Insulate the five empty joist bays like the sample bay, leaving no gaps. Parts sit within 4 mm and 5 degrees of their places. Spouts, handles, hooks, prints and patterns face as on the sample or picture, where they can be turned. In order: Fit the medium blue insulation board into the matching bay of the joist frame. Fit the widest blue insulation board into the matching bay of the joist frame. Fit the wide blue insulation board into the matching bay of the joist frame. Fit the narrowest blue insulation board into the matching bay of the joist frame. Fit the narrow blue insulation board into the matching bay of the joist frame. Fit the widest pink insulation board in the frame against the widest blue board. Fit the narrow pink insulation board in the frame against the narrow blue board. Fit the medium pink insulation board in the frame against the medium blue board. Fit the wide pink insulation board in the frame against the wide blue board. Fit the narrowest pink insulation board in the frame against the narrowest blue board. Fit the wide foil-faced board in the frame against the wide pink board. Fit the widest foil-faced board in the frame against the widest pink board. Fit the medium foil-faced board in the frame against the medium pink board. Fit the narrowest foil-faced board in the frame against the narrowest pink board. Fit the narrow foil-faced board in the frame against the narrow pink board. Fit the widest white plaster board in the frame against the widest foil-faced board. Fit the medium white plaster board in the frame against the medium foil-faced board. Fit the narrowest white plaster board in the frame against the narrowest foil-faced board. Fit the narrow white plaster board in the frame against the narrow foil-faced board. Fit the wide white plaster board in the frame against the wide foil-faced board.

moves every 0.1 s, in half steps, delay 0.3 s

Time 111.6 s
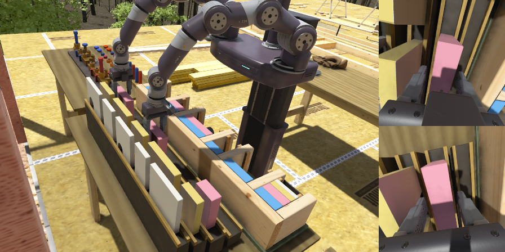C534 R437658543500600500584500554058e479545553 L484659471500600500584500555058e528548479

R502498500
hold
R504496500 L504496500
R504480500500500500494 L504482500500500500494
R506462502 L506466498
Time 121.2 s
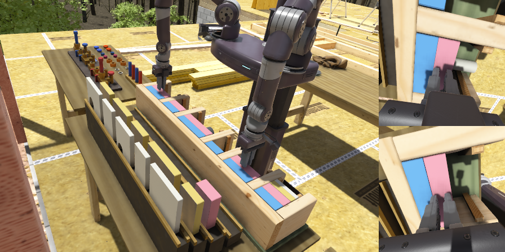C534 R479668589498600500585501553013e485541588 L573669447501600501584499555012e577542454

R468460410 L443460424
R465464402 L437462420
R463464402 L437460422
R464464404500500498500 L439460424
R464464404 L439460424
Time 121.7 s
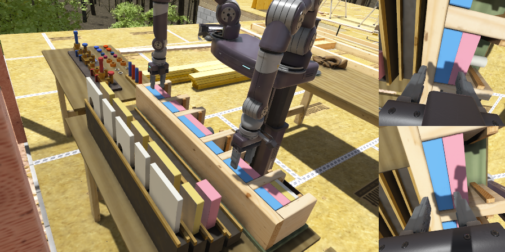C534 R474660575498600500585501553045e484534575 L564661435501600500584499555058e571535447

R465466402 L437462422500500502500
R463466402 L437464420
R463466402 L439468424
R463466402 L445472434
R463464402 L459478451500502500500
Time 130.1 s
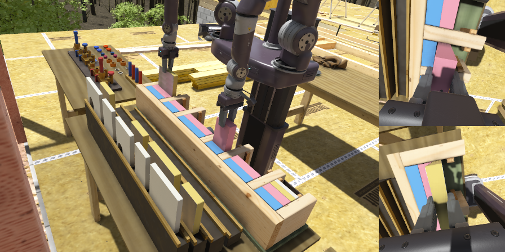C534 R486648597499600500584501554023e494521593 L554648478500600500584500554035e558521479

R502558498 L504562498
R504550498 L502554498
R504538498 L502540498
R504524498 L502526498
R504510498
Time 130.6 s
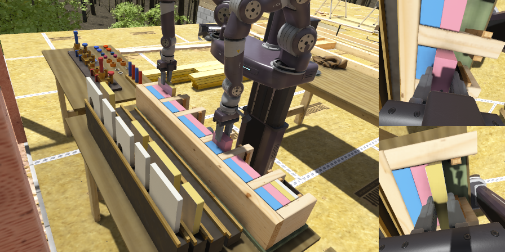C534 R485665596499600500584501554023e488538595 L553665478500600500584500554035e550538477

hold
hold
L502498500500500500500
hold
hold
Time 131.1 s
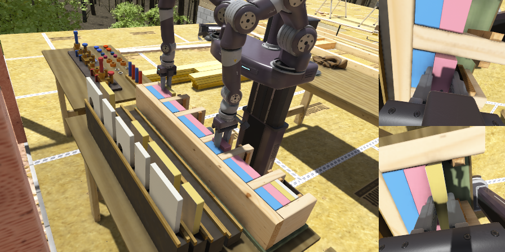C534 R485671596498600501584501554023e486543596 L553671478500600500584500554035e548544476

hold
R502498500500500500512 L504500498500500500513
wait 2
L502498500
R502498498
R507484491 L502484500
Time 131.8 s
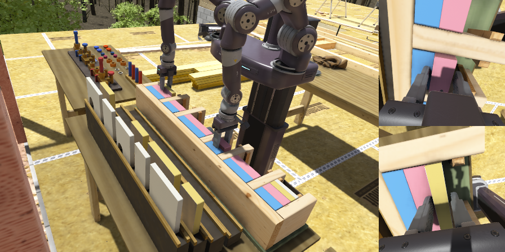C534 R485671596498600501584501554035e486544596 L553671478500600500584500554048e548544476

R513466485 L502466500
R513468487 L504468500
R510482495 L506484500
R504494500
L500498500
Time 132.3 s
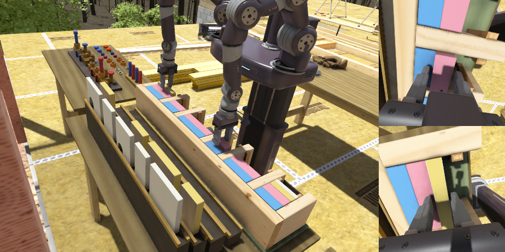C534 R486666594498600501584501554035e487540594 L553667478500600500584500554048e549541477

hold
R502498500500500500465 L502498500500500502464
hold
hold
hold
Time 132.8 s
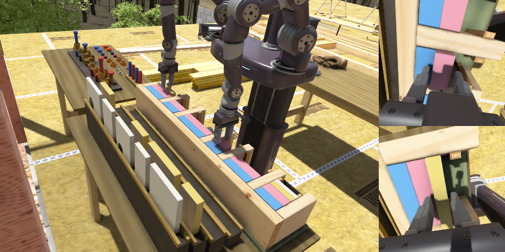C534 R486665594498600501584501554035e487538594 L553666478500600500584500554048e549539477

R502502498 L502504500
R502512498 L502514500
R504520500 L502522500
R504522500 L504524500
R502520500 L502522498
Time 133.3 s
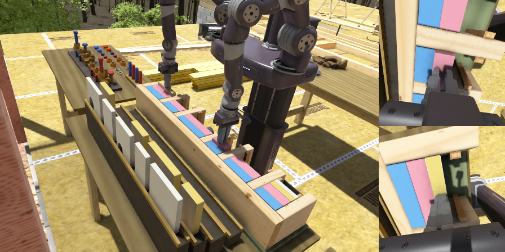C534 R486666594498600501584501554000e487539594 L553667478500600500584500554012e550539477

R502516500 L502518498
R502510500 L502512498
R502506498 L502508500
R500498498 L502504498
R498482496 L502492496
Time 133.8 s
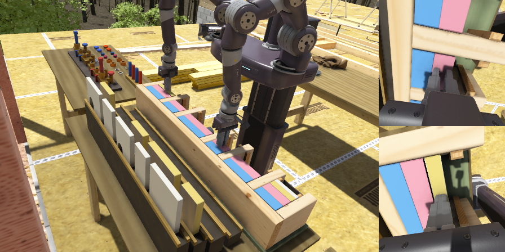C534 R487671594499600500584501554000e486544594 L553671478500600500584500554012e548544476

R487464487500500500540 L493472488500500500533
R470452470500500500540 L478454469
R451450451500500500535 L463448450
R436454438e495474462 L449454433e501456460
R429460435 L443460428
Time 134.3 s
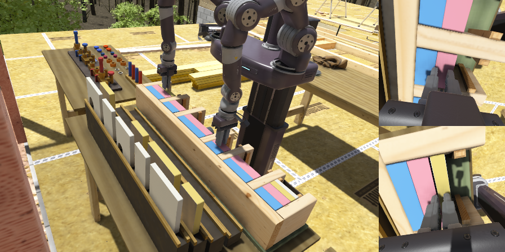C534 R484667592498600501584501554025e486541593 L552668476500600500584500554033e549542476

R434468440 L446466435
R442472446500500500500 L452470443
R455476457 L465476454
R470482468 L476482468
R478486477 L482486475
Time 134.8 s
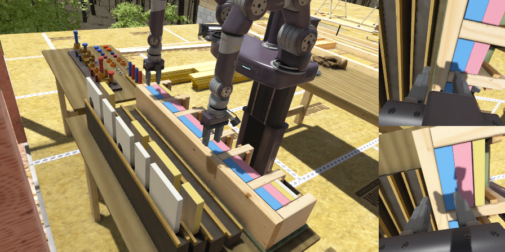C534 R468656577499600501584501554045e485531577 L538657460500600500584499554045e550532467

R481488481 L485488479
R481488481 L487490481
R481488479 L485488479
R481488479 L484488477
R474484474 L480484471
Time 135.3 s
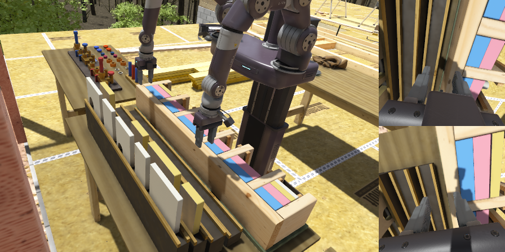C534 R460652570499600500584501554045e484529570 L532653452500600500584500554045e550530463

R451474455500500500500 L461474451
R432466436 L445464434
R423462429 L439460424
R423462429500500500500 L439460422
R425462429 L439462424
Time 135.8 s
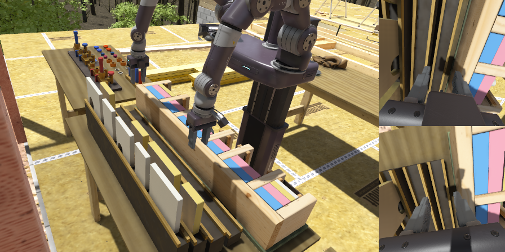C534 R450648561499600501584501554045e483529565 L524648442500600500584500554045e550529460

R427462431 L441464428
R432464436 L445466434
R442470446 L454472443
R459478463 L469480460
R476486478 L482488477
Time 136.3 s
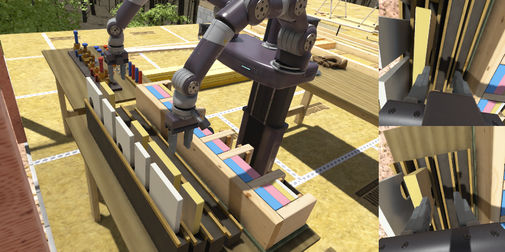C534 R430638542499600501584500554045e480532555 L507639422501600500584499554045e547532453

Re489504493 Le481492485
R502496500 L502496500500500500500
L504498502
hold
hold
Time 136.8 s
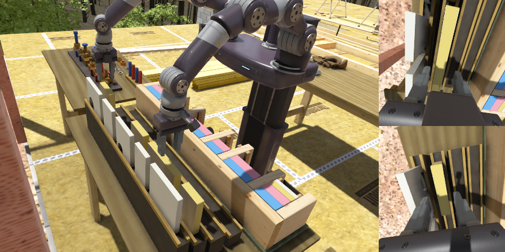C534 R422634535499600501584500554045e478537550 L501635414501600500584499554045e545536449

R502526496500500498500 L494528504
R501554492 L490558507
R504566494 L492570505
R502558498 L498560502
R504538500 L502538502
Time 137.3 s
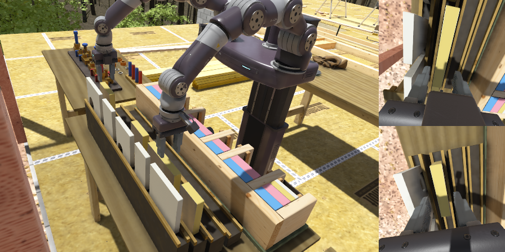C534 R422638534500600501584500554045e477539550 L500639415501600500584499554045e544538449

R504516502500502500474 L504516502500498502474
R504502502
R504500502500500502500 L504500500
L502500500
R502496500 L502496500
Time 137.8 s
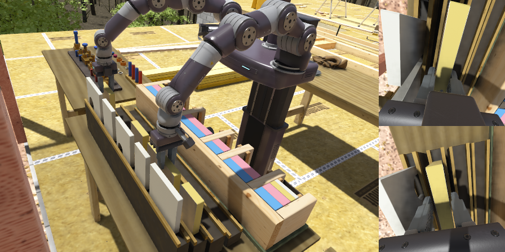C534 R422649534501600501585499553024e475549549 L499650415501600501584499555024e542548448

R502484500500500500494 L502484502500500500493
R502466502 L502464502500500500504
R513448513 L505432508500496500500
R526438526 L509406515500490500500
R545450549 L511392521500484500500
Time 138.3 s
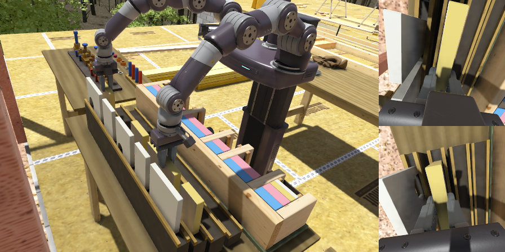C534 R422648534500600501585500553023e475548549 L499650415501600501583499555023e542548448

R563470566 L512388523500482498500
R571484577 L510392523502482498500
R573490579 L508400526502480498500
R574492581 L512426533502472500500
R574492581 L517454545502462500500
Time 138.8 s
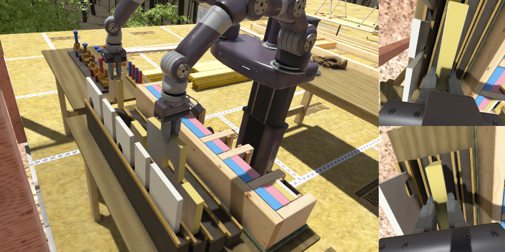C534 R430637543499600500585501553023e479531554 L501627419500600500578500563023e546529452

R574492581e514480527 L524480563502448500500e512456533
R574492581e521468549 L527492578502436500500e503476520
R574490581 L530496584502430500500
R576492581 L532498584500430500500
R574492581 L532498584500430500500
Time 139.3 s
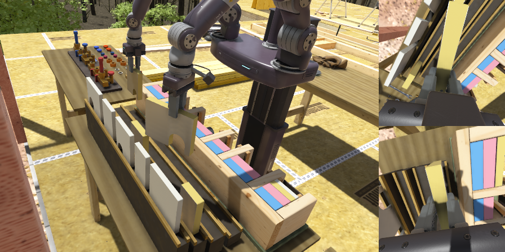C534 R450635566500600501585500553023e485518566 L505611431500600500550500587023e552514460

R573492579 L530502582502430500500
R569492574 L530508582504430500500
R560494564 L529516580504430500500
R545496547 L529524580502432500500
R528496530 L529528580502432500500
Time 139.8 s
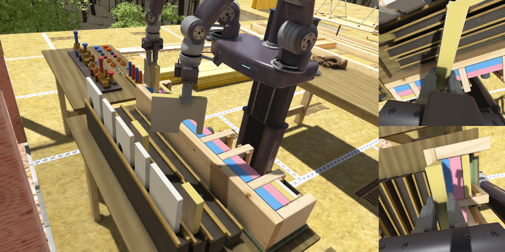C534 R468633587499600500585501553023e493511580 L511611453500600499488501599023e557505472

R515496515 L530530582502430500500
L530530582502430500500
L529530580502432500500
L529530580502432502500
L532530582502432502500
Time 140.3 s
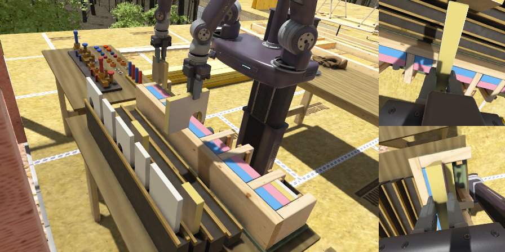C534 R476632596500600501585500553023e497509589 L518618475500600500432501573023e559504482

L532528582502430502500
L530528582504430500500
L530530582504432500500
L529530580504432500500
L529530580504432500500
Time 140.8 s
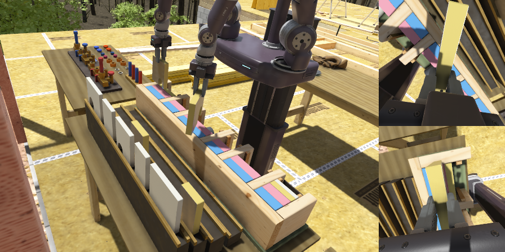C534 R476632596500600501585500553023e497509589 L525626496500600499402500519023e558506494

L527528576502436500500
L525524569502442500500
L517518551502458500500
L512512531502474500500
L507504514502486500500
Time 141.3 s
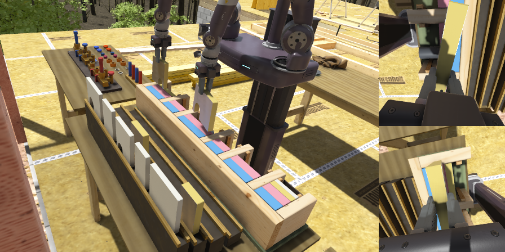C534 R476632596500600501585500553023e497509588 L532633514500600500406500466023e556511507

hold
hold
hold
L502510500
L502522500498502500500
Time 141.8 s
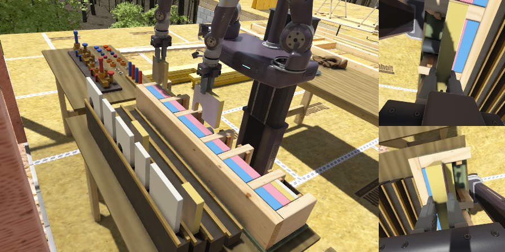C534 R476632596500600501585500553023e497509588 L534636522500600501416501445023e557513512

L502526500
L502522500
L502524498500500500500
L502528498
L502538498
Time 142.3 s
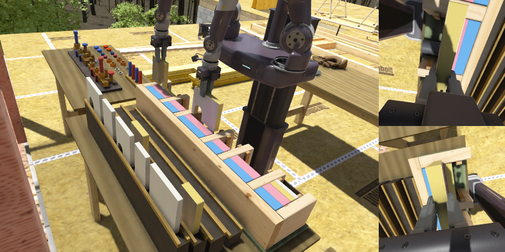C534 R476632596500600501585500553023e497509589 L534639522501600500416500446023e554516513

L500550498
L498560498
L498566496
L500568498
L500566498
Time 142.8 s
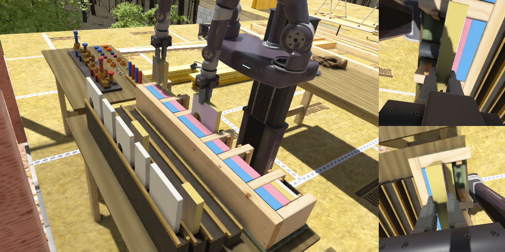C534 R476632596500600501585500553023e497509588 L534650522501600499416501446023e550524515

Re500500498 L502560500e494558504
Re498500500 L502552500e504554502
Re496500502 L502538500e506540500
L502522500500500502512e502524502
L502512500e502512504
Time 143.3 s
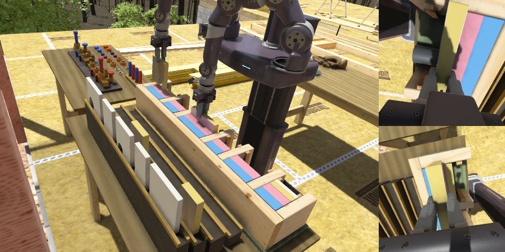C534 R476632596500600501585500553023e497509588 L533667522501600499416501446023e545540517

Le500506502
hold
L504496496
L515476481
L524458466e522460472
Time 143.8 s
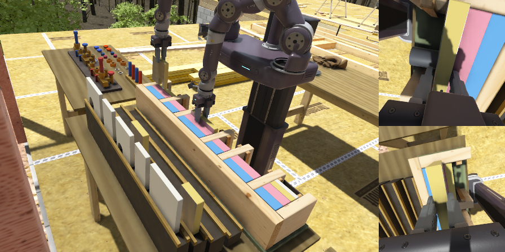C534 R476632596500600501585500553023e497509588 L533671522500600499416500446035e546546517

L520464473e523468478
L511484487e511486491
L504494498e502496502
Le502500502
hold
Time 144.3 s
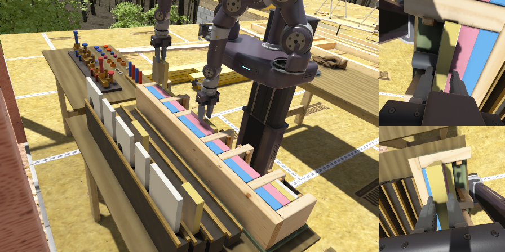C534 R476632596500600501585500553023e497509588 L537665517500600499416500446035e549540513

L504500500500500500465
L504498498
R504498498
hold
L502500500
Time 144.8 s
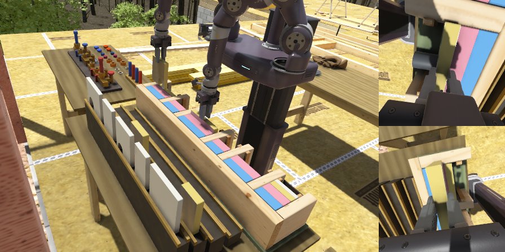C534 R476632596500600501585500553023e497509589 L537665517500600499416500446008e549539513

L502508500
L502514500
L502518500
L502518500
L502520498
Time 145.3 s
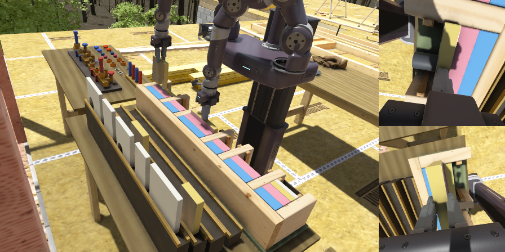C534 R476632596500600501585500553023e497509589 L536666517500600499416500446000e549540513

L502518498
L502514500
R504498498 L502512500
R513498487 L502508500
R524498470
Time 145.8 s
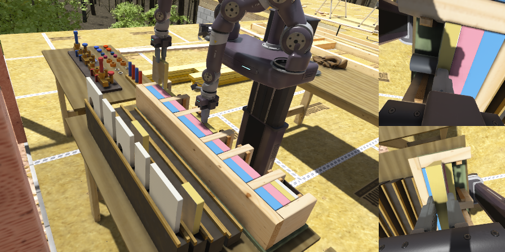C534 R476632596500600501585500553023e497509589 L536671517501600499416500446000e548544513

R540496445 L504488496
R557496426498500500500 L505472488502500500540e513474485
R568494413 L512454463502500500540
R572494409 L520448439500500500540e525450448
R570494409e515496459 L526450416500500500527e534452434
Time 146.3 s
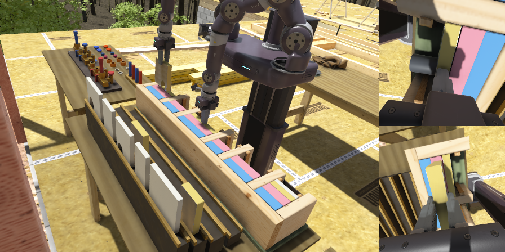C534 R482632588500600501585500553023e498507585 L537670517500600499416500446000e548545513

R568496411 L530454404e537458425
R566498413 L532458404
R569500419500500498500 L532462406
R565496419 L528460404
R564498415 L529458402498500500500
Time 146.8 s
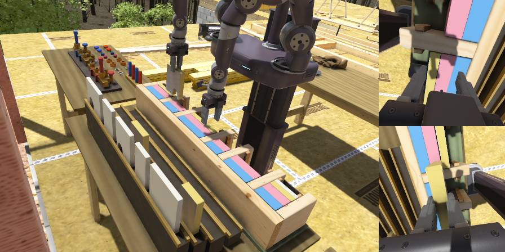C534 R499632565499600500585500553023e503504567 L542658498500600500416500446058e555533499

R566498411 L533458398
R568496411 L533458398
R568496411 L533458398
R566496411500500498500 L533456398
R564498412 L533456398
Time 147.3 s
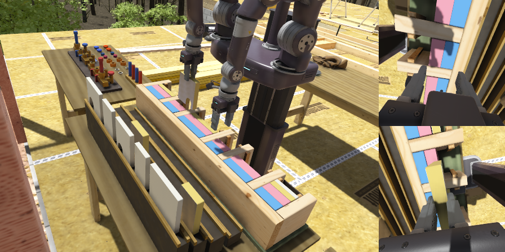C534 R514631544500600501585500553023e514504543 L549649476499600501416500446058e563523480

R562496412 L533456400
R561496416e563500458 L530458406
R557496420 L528462412e534484474
R547496429 L525468424
R536494445 L518474443
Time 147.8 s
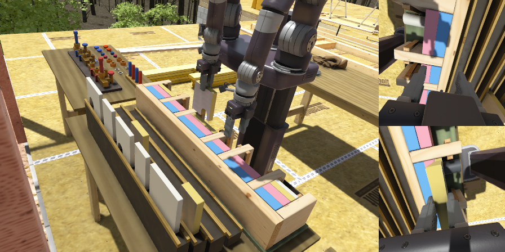C534 R534631519500600501585499553023e534504526 L558637448499600501416500446058e575515466

R529496460 L513478461
R526500468 L510482467
R526498470 L510482467
R524498472 L510484469498500500500
R520498473 L510486471
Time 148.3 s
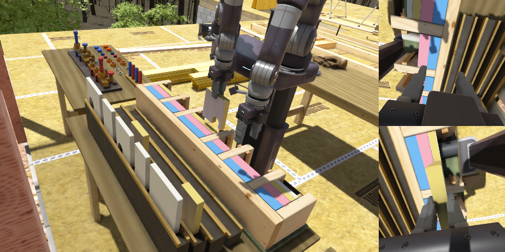C534 R545630504500600501585499553023e545505520 L563630432499600501416500446058e581512461

R513498483 L507490482
R506498496
hold
hold
hold
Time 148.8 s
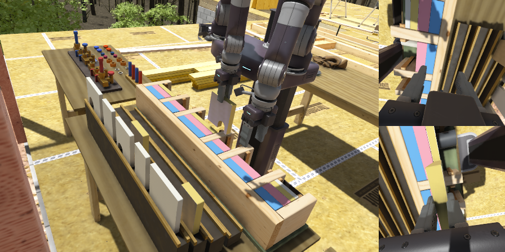C534 R549630497500600501585499553023e550506518 L565627425499600500416499446058e583511458

hold
hold
R500500504 L500498504
hold
hold
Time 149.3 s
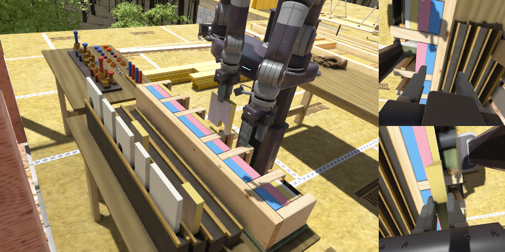C534 R549630497501600501585499553023e550506518 L565627425499600500416499446058e583511458

hold
hold
B500501500
B500508500
B500519500
B500532500
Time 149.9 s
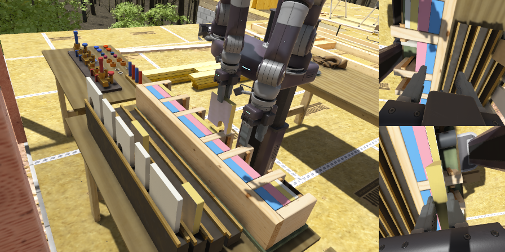C534 R549630497501600501585499553023e550506518 L565627425499600500416499446058e583511458

R506500494 L506502494 B500543500
L507502491 B500551500
B500556500
B500559501
B500559501
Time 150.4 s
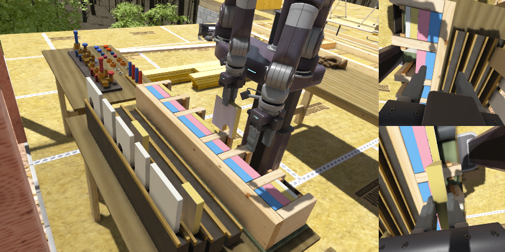C534 R555630488501600500585499553023e556506507 L570627416500600500416499446058e590511448

B500556500
B500549500
B500541500
B500531500
B500519500
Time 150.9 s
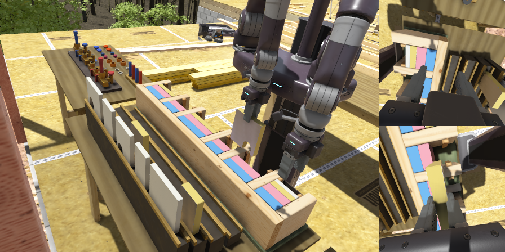C534 R573630462500600501585499553023e572506482 L588627389499600500416499446058e606511423

hold
hold
hold
hold
hold
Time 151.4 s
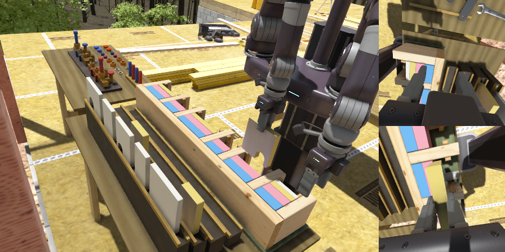C534 R580630450500600501585499553023e580506471 L596627377499600500416499446058e614511412

hold
hold
hold
hold
hold
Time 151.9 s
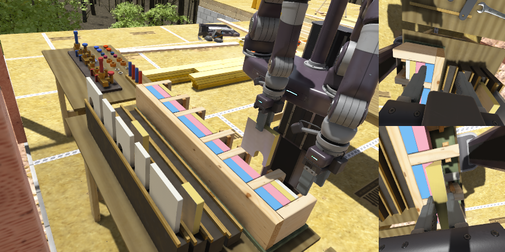C534 R580630451501600501585499553023e580506471 L595627378499600500416499446058e614511412

R498508504
R498516504
R498520504
R498518504
R498510504498500500500
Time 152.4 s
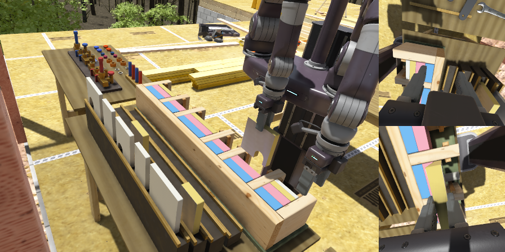C534 R580630451501600501585499553023e580507470 L595627378499600500416499446058e614511412

R498502504
hold
hold
R504510502500498502500
R508522499
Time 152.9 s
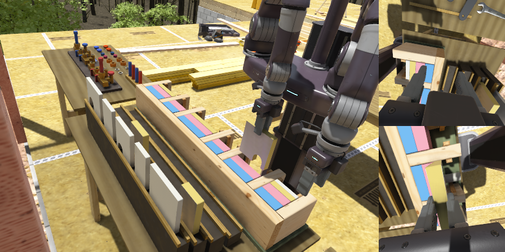C534 R579635451501600500585499553023e580510468 L595627378499600500416499446058e614511412

R506526500
R502524502
R500524504
R500526504
R498538502
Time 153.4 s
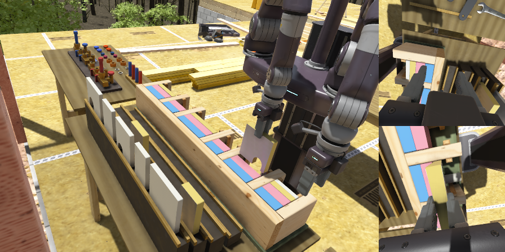C534 R580638451500600501584500554023e581513466 L595627378499600500416499446058e614511412

R496552502
R496560500498500500500
R496564500
R496566502
R498566502
